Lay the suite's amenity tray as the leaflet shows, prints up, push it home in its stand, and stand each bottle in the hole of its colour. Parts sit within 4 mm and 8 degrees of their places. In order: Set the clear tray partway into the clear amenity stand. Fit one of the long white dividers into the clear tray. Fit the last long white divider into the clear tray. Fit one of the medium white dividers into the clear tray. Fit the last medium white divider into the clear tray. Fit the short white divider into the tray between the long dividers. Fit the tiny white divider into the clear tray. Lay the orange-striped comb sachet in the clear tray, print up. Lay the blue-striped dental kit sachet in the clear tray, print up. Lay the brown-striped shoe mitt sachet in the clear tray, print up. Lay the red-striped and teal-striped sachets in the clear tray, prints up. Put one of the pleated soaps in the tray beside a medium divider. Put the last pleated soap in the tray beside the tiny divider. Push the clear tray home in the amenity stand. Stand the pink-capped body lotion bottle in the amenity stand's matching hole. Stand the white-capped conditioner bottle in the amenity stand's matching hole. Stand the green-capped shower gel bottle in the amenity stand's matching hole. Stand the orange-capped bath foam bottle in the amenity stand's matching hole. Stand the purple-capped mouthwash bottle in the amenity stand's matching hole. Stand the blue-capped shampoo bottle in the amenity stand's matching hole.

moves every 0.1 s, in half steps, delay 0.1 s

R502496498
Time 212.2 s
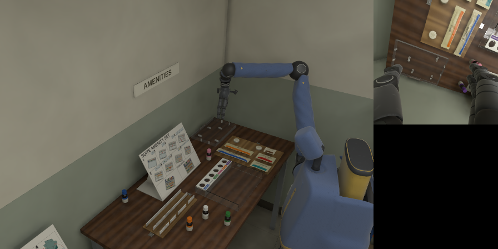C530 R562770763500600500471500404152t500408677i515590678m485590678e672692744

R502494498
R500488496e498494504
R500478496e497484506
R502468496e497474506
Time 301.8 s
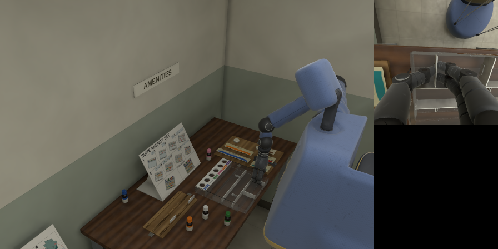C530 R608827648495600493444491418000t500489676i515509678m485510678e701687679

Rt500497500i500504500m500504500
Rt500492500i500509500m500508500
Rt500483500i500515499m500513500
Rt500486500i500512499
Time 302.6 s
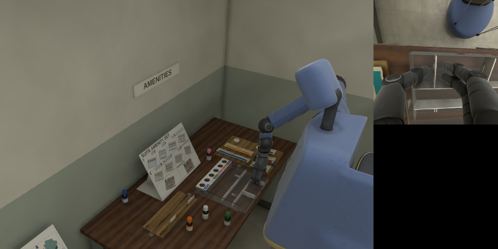C530 R607827648495600493444492418030t500473676i515526678m485525678e702687679

R492432495500496500500t500498501
R477416486500490500500t500502500
R454428480500480500500t500504500
R430460472500470498500e421496533
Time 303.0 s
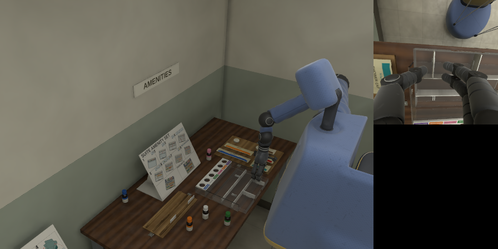C530 R605813647495600493448491415033t500470677i515526678m485525678e702685679

R417488467500464498500e392500541
R413496466500462498500e384500538
R417498465502462500500e393502531
R419496465502464500500e393504525
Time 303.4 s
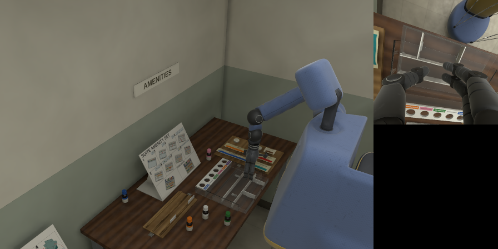C530 R587811641498600492472492404030t500473677i515526678m485525678e677685687

R421496465500464500500e394504519
R419496465500462500500e394502515
R417496467500462502500e393502507
R415496467502462502500e395500505
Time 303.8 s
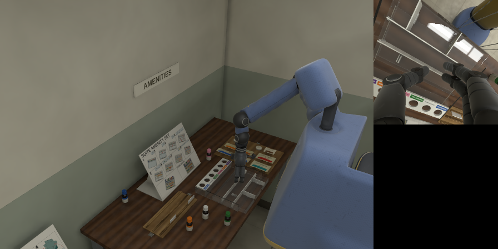C530 R570810634500600492499492400030t500473677i515526678m485525678e652685691

R417498467502464500500
R419498465500464500500
R419496465500464502500
R421498467500462502500
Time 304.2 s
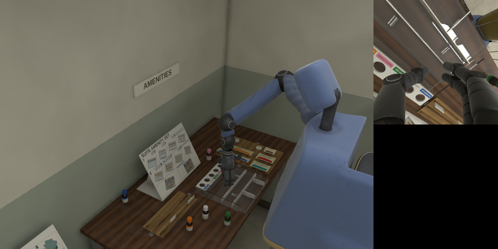C530 R554810628502600493523492403030t500473677i515526678m485525678e634685690

R417496467502462500500e403496486
R417496467502464500500e399496479
R415496465502464502500e404498476
R419498465500464502500e412496474
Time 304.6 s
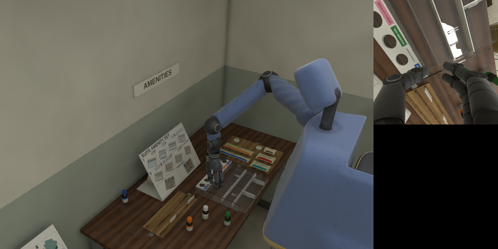C530 R536810622504600494549493413030t500473677i515526678m485525678e611685686

R419496467500462502500
R419496467502462502500
R423496467502464502500
R430498470500470502500
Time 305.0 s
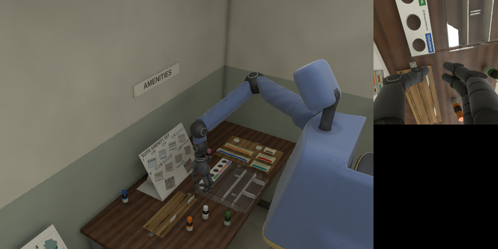C530 R518810615505600495571493430030t500473677i515526678m485525678e592684680

R448506477500476500500
R469516485502486500500
R487518493502494502500
R496510496
